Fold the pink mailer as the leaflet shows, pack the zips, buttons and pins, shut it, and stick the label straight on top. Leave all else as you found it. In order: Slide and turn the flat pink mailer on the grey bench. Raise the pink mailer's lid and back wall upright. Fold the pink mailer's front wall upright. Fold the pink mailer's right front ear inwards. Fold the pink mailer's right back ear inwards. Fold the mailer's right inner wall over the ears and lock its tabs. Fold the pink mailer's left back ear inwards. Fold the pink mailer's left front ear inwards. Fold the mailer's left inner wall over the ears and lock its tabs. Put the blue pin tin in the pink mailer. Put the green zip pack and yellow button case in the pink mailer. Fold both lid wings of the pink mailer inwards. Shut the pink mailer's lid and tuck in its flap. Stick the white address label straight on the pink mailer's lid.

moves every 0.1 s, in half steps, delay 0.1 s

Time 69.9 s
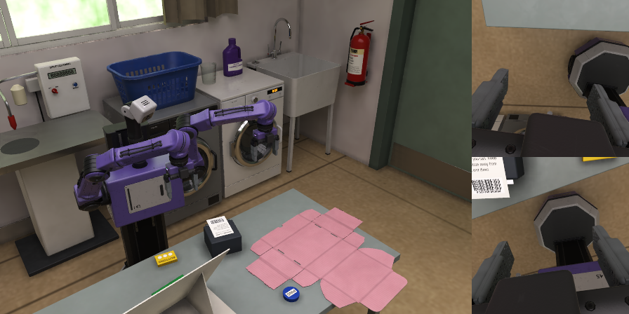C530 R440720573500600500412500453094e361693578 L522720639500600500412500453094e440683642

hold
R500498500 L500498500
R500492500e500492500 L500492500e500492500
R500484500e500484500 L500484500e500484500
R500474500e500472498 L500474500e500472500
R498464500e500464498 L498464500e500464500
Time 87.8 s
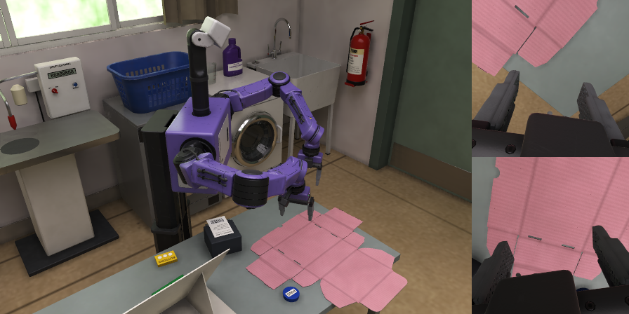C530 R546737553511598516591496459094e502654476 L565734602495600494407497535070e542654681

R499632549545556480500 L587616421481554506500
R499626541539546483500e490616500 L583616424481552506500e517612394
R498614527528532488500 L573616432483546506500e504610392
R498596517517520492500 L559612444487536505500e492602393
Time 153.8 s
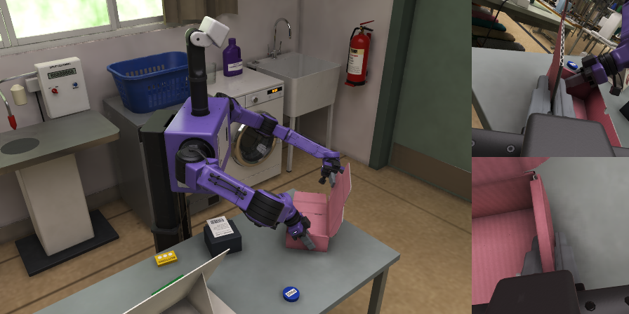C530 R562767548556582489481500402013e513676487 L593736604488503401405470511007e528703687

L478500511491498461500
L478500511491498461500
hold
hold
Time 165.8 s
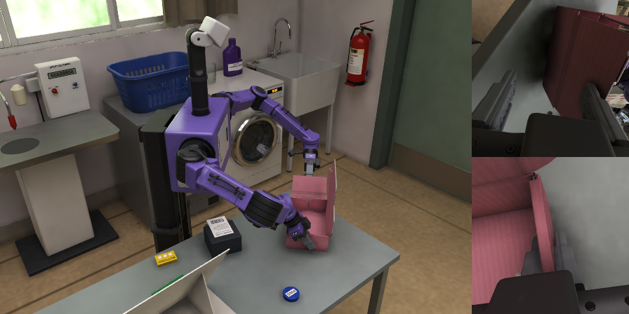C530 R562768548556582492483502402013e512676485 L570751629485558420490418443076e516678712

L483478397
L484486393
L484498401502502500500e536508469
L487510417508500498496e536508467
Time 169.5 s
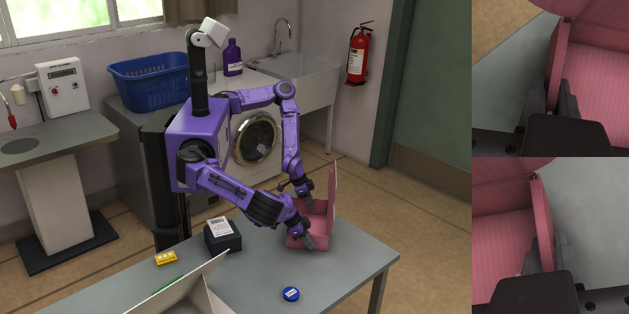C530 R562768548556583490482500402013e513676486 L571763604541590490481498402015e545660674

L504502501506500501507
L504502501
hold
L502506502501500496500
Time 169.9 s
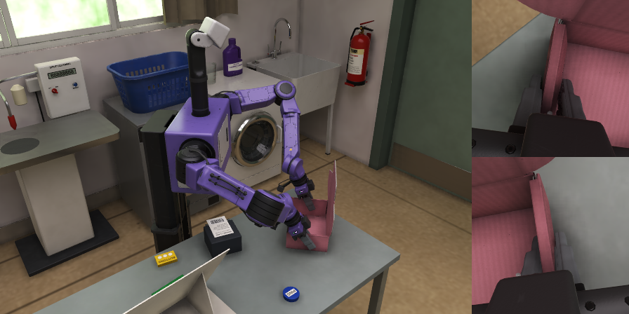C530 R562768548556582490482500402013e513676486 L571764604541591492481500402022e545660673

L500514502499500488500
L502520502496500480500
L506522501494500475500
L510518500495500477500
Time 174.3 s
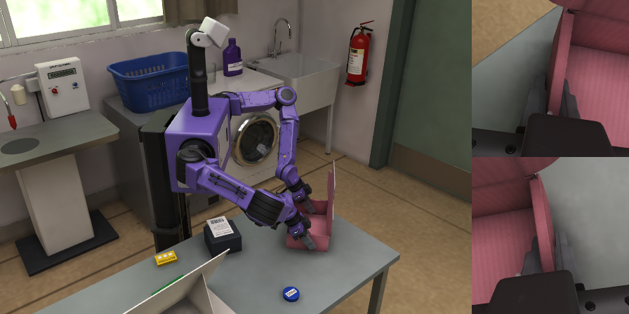C530 R563768548555582489482499402013e513676487 L572768605554584490481501402014e546666672

hold
hold
hold
L504500499498500498500
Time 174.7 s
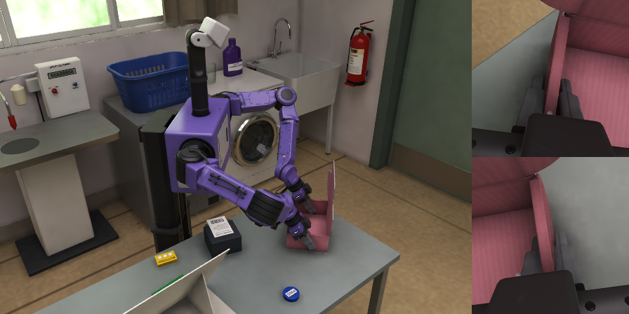C530 R563768548555583489482499402013e513676487 L572767604556583490481501402019e546666672

hold
hold
L502502500
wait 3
L502502500500500500497
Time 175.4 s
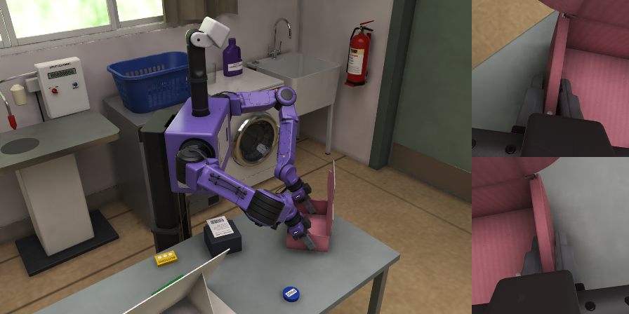C530 R563768548555583489482499402013e513676487 L572767604556582489481500402019e545666673

hold
L502502500500500500497
hold
hold
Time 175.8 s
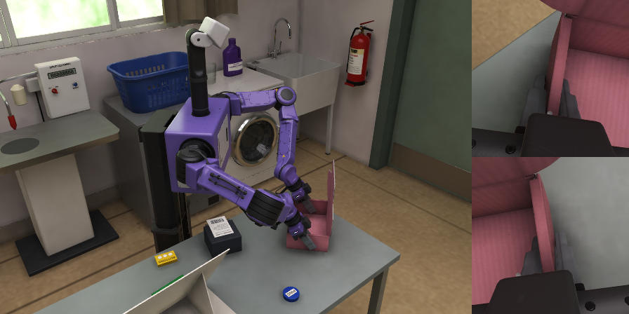C530 R563768548555583489482499402013e513676487 L572767604556582489482500402014e545666673

hold
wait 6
R498518500502500502511 L503502497500500500510
hold
hold
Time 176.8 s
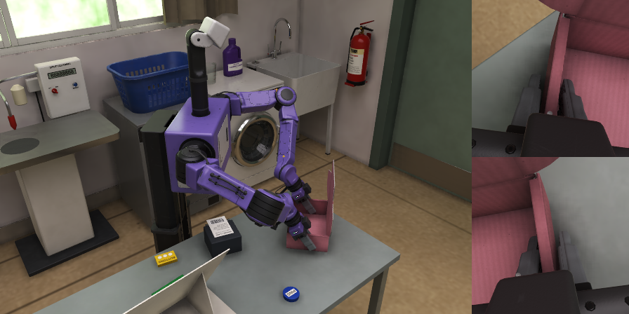C530 R562768548554583490482500402024e513676486 L572767604556582489481500402024e546666672

L502502500
hold
hold
R494458499 L492452502
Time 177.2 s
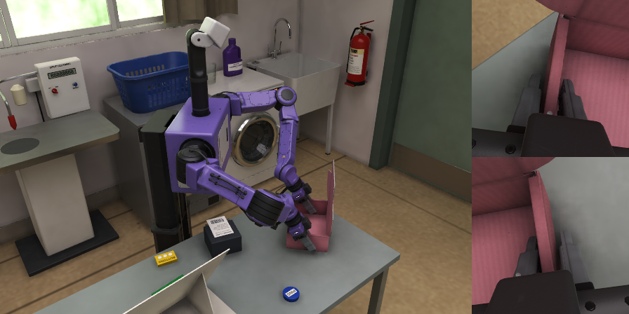C530 R562768548554584491482501402024e513676486 L572767604556582489482500402024e546666672

R488406501 L484402504
R484362500e478428466 L480364504
R476352495500502500500 L475356506502504502500
R472374474501508506500 L474362512507518505500e459408554
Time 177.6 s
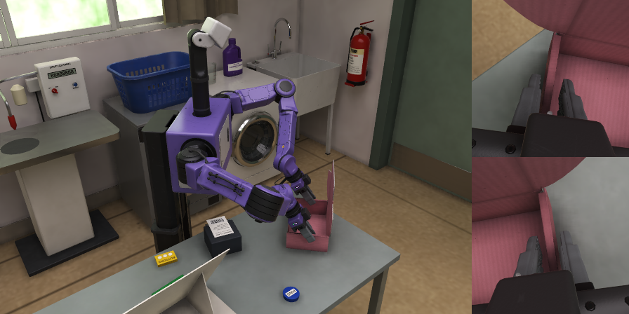C530 R561755548554583491482501402024e511670483 L570753605556582489481500402024e544658676

R467404446505514513500e436446443 L473374518514534509500e447412565
R457444407509524523500e408468427 L472386529522554516500e432422581
R448478377513532530540e383488416 L467392536529572520500e420432590
R438506354516538535540e367506417 L463392543532586522500e412448592
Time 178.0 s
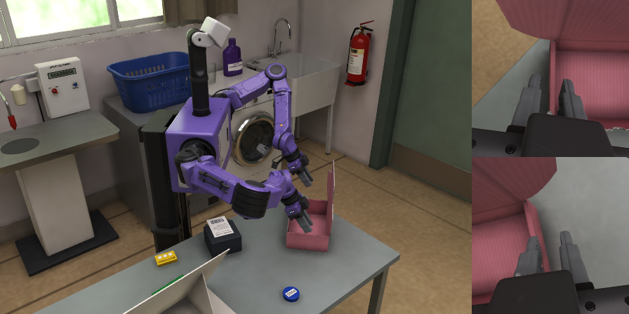C530 R555740539547588489474502404024e502660475 L566733608549586486463506407024e536644686

R434526345517540539540e361518429 L461392546534594523500e415466585
R434542343519542539530 L460394550534598525500e422480573
R434554343519542539500 L460396552535600527500e437490555
R434562345517542539500 L461394554535600527500e449490538
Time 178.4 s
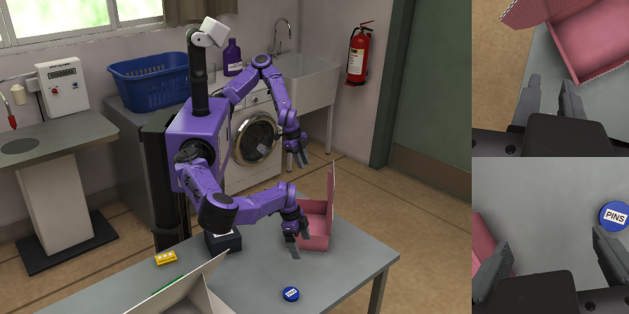C530 R545744515526596490453503412094e480662463 L560716616530594484422514439024e523637700

R436562354517538537500 L461394556535600529500e464486522
R453546394512528528500 L459392556537600527500e473480508
R472526441 L463398555535596527500
L472424541525570519500
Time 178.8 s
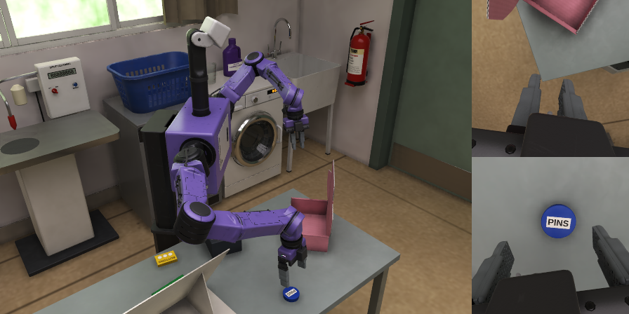C530 R536753494507600495437501423094e465666459 L555699625509599492401509490024e516636706

L485456526515542513500
L494482512
hold
hold
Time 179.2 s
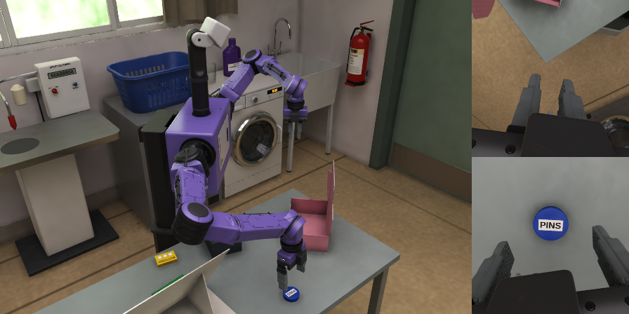C530 R535753492505600496435500424094e463667459 L552692629502600499401502515024e514633705

L500500500500500500500
hold
R500500500
hold
R500500500
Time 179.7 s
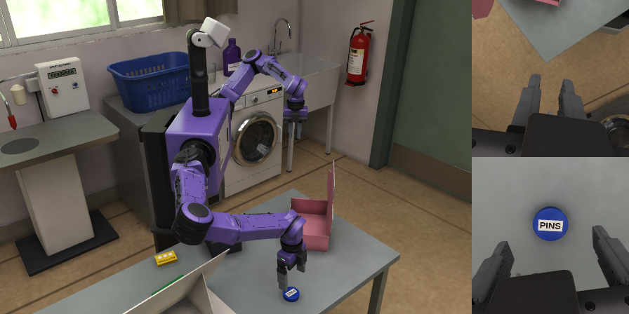C530 R535753492505600496435500424094e463667459 L552692629501600500401501516024e514633705

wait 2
R498532500
R498562500
R496582501
R498580500
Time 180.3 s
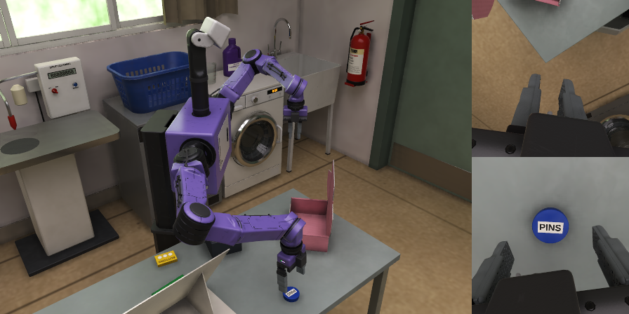C530 R535757492505600496435500424094e465667459 L552692629501600500401501515024e514633705

R498570500
R500558500
R498538500
R500520500
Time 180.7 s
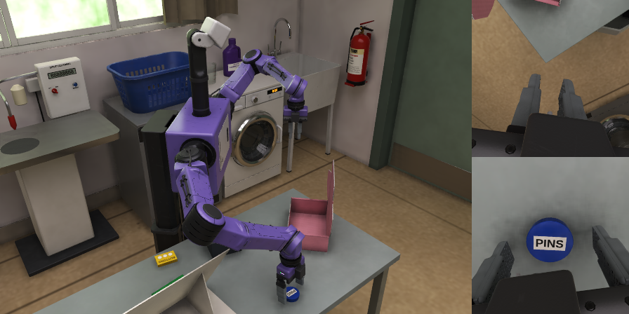C530 R535769492505600496435500424094e471668460 L552692629501600500401501515024e514633705

R500508500
R500502500500500500473
hold
hold
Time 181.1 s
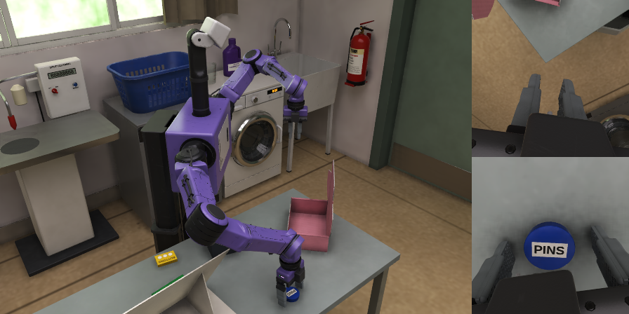C530 R535772492505600496435500424077e472669460 L552692629501600500401501515024e514633705

hold
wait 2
R500500500500500498497
hold
R500500500500500500497
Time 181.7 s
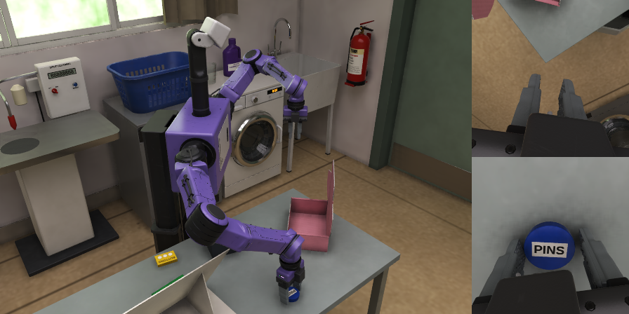C530 R535772492505600496435500424064e472669460 L552692629501600500401501515024e514633705

hold
R500500500500500500497
hold
R500500500500500500497
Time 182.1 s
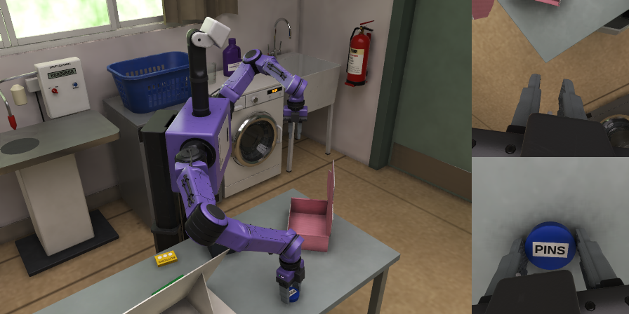C530 R535772492505600495435500424058e472669460 L552692629501600500401501515024e514633705

hold
R500500500500500500497
hold
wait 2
R501456504
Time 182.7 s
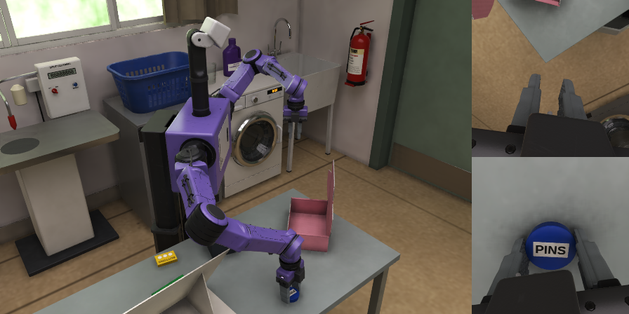C530 R535772492505600495435500424055e472669460 L552692629501600500401501515024e514633705

R502412510500496500500
R509378531500488500500
R513372559500478500500
R523386595500466500500
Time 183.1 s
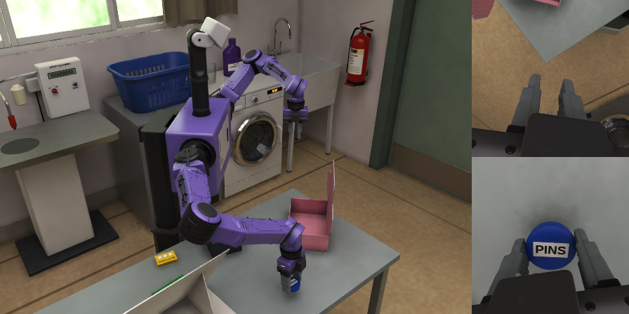C530 R536759495506600496438500422055e468667460 L552692629501600500401501515024e514633705

R532408626500454500500e576468520
R540436649498448502500e612466532
R545458662498448502500e637468551
R552474669500454502500e649470571
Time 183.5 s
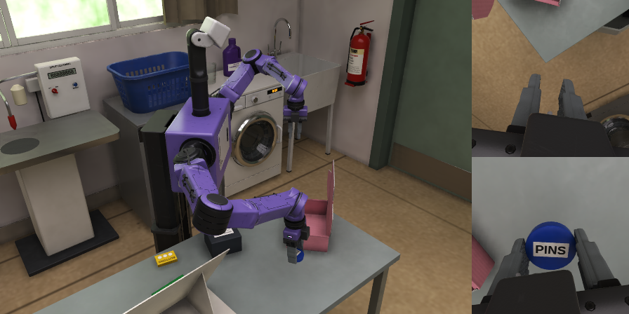C530 R542744517506600497462499408055e483660464 L552692629501600500401501515024e514633705

R561484671502464500500e652474593
R571494669502474500500e647488608
R581500666502482500500e636496621
R586504663502488500500e622504630
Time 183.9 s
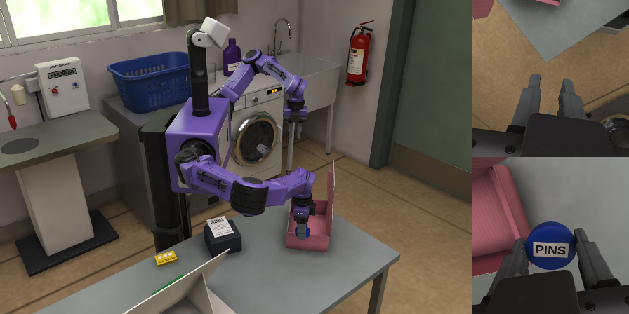C530 R553742544506600498478499402055e507657479 L552692629501600500401501515024e514633705

R586510655502492500500e604514634
R566532612e573528605
R543560564502498498500e544544568
R526588523e525558537
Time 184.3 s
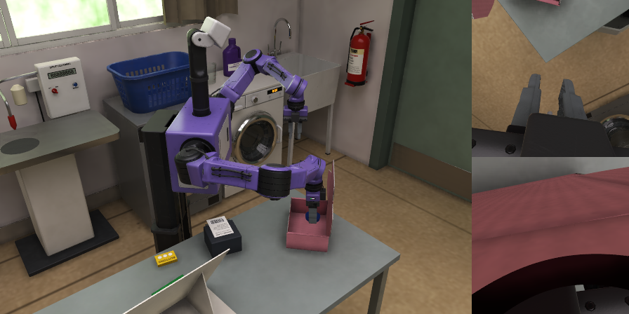C530 R564745563505600498482499402055e519659495 L552692630501600500401501515024e514633705

R519604502
R516608496
R513602495
R507584496e504548516
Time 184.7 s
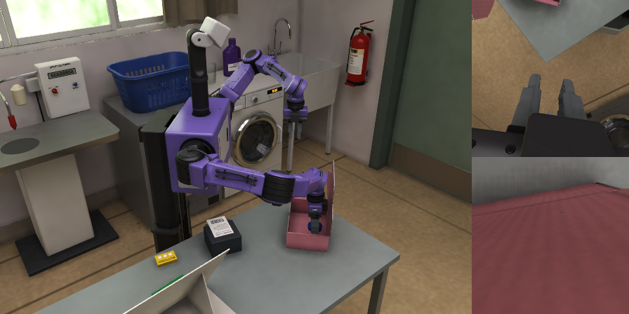C530 R567760564506600499482500402055e522668501 L552692629501600500401501516024e514633705

R503566497500500498514e500540510
R502540498
hold
hold
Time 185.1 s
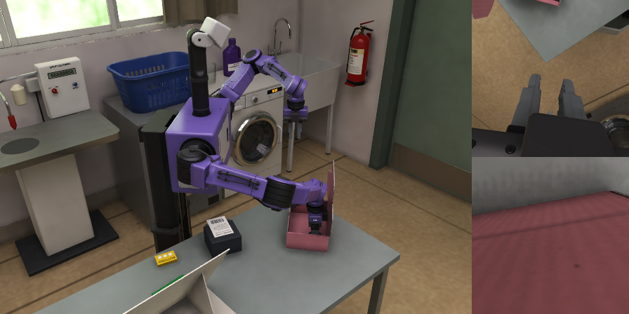C530 R567770564507600498482500402069e523675504 L552692629501600500401501515024e514633705

hold
hold
R490450500
R482398502e491440469
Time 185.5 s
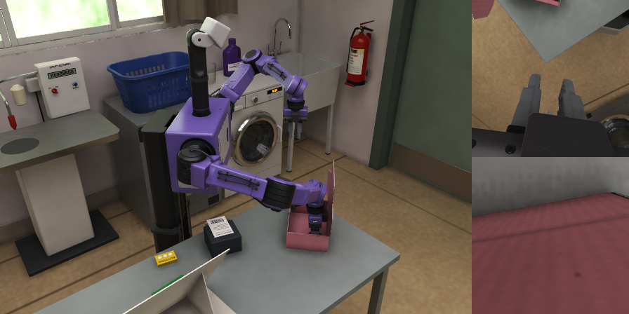C530 R568771564507600498482500402069e523675504 L552692629501600500401501515024e514633705

R476360503e487418462 Le500498500
R472352502500496502500e481416461
R470358492500484502500e474418459
R469366480498470502500e467430452
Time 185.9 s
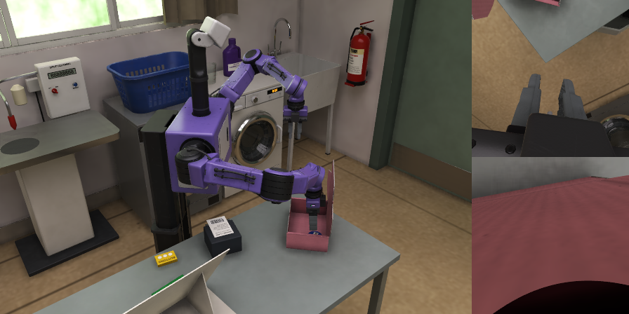C530 R564750564507600499483500401069e521665499 L552692629501600500401501515024e514633705

R461376462499446504500e456444440
R452382443497424505500e443456427
R445384430497408505500e430466417
R442386423497398505500e422474417
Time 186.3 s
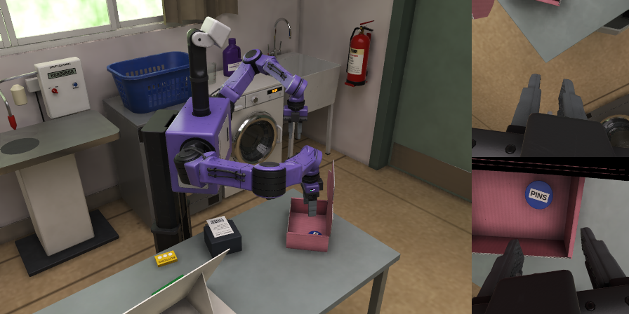C530 R557728557506600500519499402069e512653486 L552692629501600500401501515024e514633705

R439388421497394505500e417478422
R439388419495392505500e417484431
R439388419495392505500e416490437
R440388417495390505500
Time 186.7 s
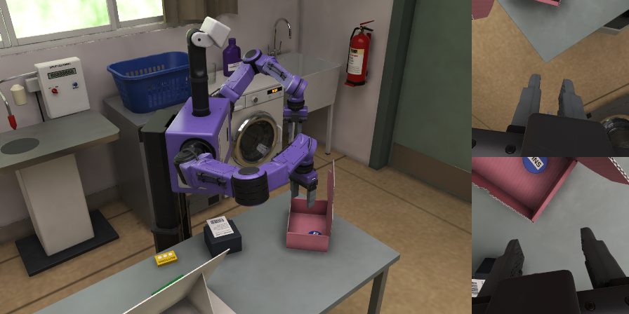C530 R547710544504600501570498429069e498650474 L552692629501600500401501515024e514633705

R440388417495390505500
R441394421495396505500
R457422444497424505500
R475456469
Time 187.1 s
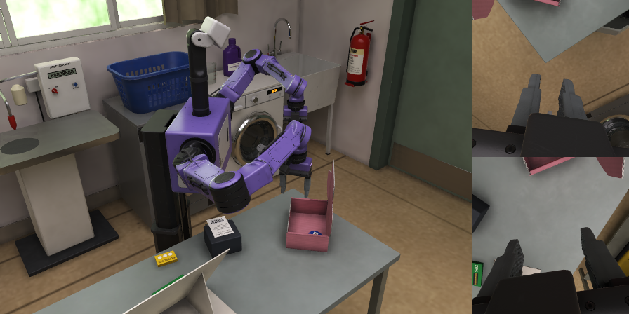C530 R539694532501600501597499476069e486649467 L552692629501600500401501515024e514633705

R491482488498480502500
hold
hold
hold
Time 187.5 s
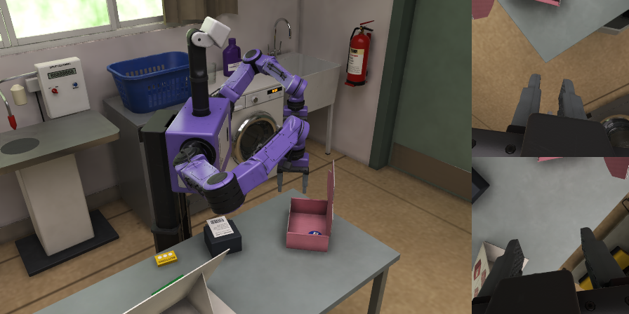C530 R538691531500600500599500484069e484649466 L552692629501600500401501515024e514633705

hold
B495500494
B486500484
B476501471
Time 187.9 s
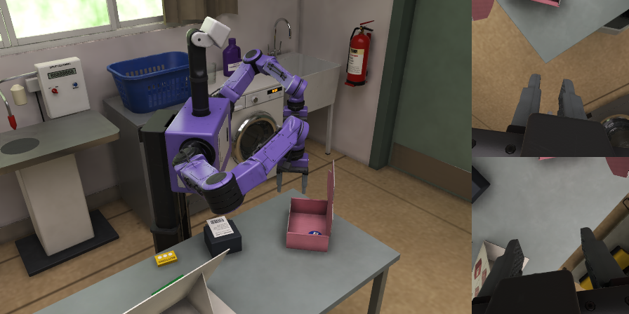C530 R535692529500600500598500483069e479649466 L551693628501600500402501517024e514633704

R489496498 B466501460
R487496497 L489494496 B457502450
B450503442
L496498499 B444503434
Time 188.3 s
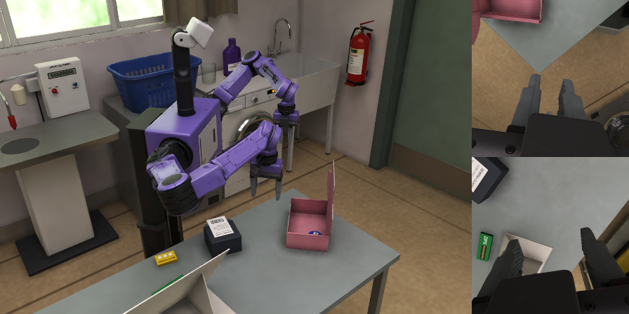C530 R511692522500600500596500471069e455649466 L539692618501600500404501529024e512633699

B439504430
B436504425
R497498503 B434505423
B433505423
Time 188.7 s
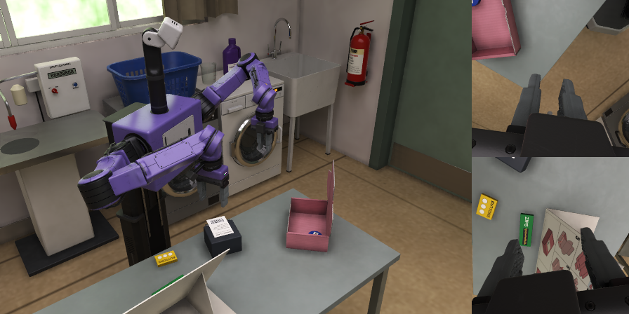C530 R461691517500600500585500448069e388649479 L513692603501600499415501552024e507632687

B435505424
R500500502 B438504428
B442504434
B447503440
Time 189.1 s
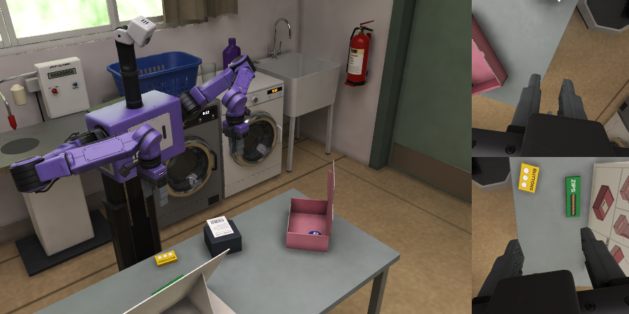C530 R421691522500600500574500432069e348649496 L489692596501600499426501568024e501632681

B455503448
R504500499 B463502457
B472502468
R507502496 B482501480
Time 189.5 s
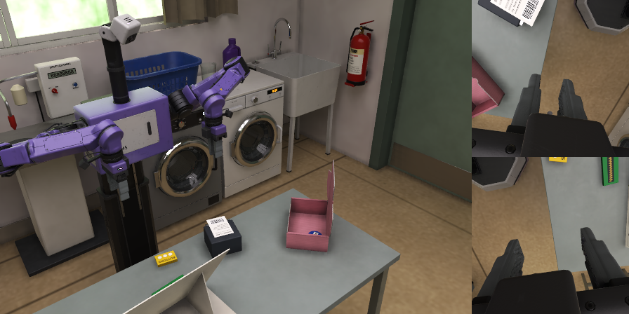C530 R392691532501600500562499422069e313649519 L470692595501600499438502578024e495632675

R508502498 L508502498 B492501492
R510502498 L508502498
hold
L502502500
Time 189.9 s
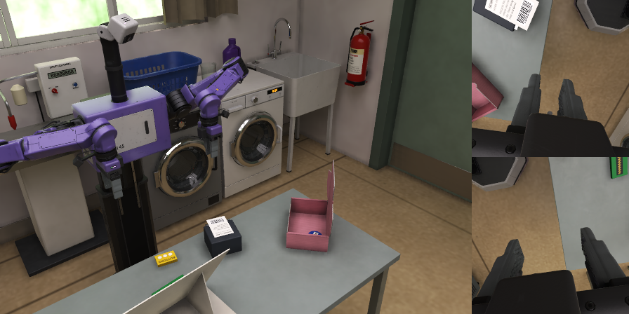C530 R389691534500600500561500421069e306649525 L468692595501600499439501579024e493632676

hold
hold
hold
hold
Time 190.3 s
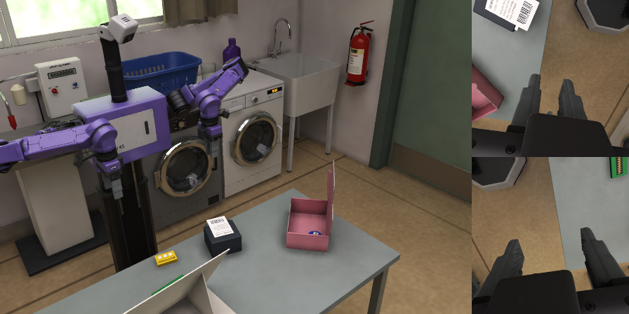C530 R389691534500600500560500420069e306649525 L468692595501600499440502580024e493633675

hold
L483548477500484500540 B500500500
L463596455498470500540
L449636438498458500540e505500394
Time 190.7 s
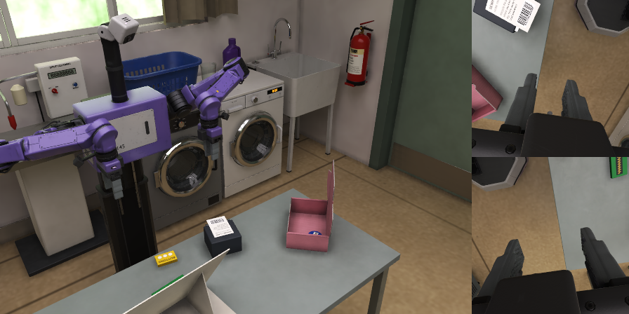C530 R389691534500600500560500420069e306649525 L466698592501600499434501575063e493632671

L445652428496454501531e503510376
L443654427497452503500e496520366
L438650424495448503500e484524356
L430632415495442503500e468526349
